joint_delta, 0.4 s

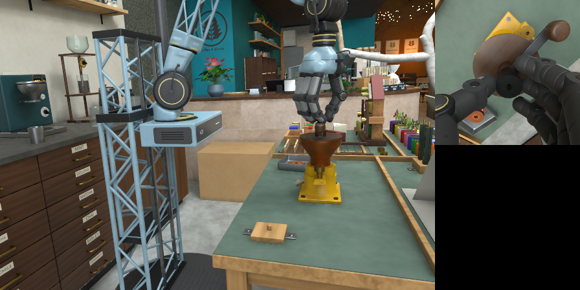R joints -16 19 -42 116 13 52 111, 569 -191 228, -3 -3 -100, -80 -59 4, 28, tips 0 -25 177, 30 17 177, 0 27 179, -30 19 178. Torso joints 481. Camera 544 -1109 349, -28 94 -21, 96 27 -6

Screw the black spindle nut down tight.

R463521444493541519738485t500506498i500502500m500492498r500501500
